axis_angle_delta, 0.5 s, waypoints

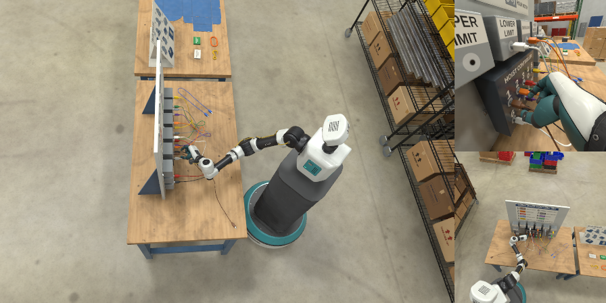R 404 -668 171, 33 -62 -71, -70 -67 26, 16, tips 15 25 125, 15 69 126, 7 43 74, -10 41 66, -21 39 59. Base. Camera 1050 -48 1968, -42 -21 -88, -63 76 12

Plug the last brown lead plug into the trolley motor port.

position: -2.3 6.9 1.0; rotation: 0.36 0.18 0.92 7.8; thumb: 0.0 0.0 0.0; index: 0.0 0.0 0.0; middle: 0.0 0.1 0.1; ring: 0.0 0.0 0.0; little: 0.0 0.0 0.0
base: 0.0 0.0 0.0
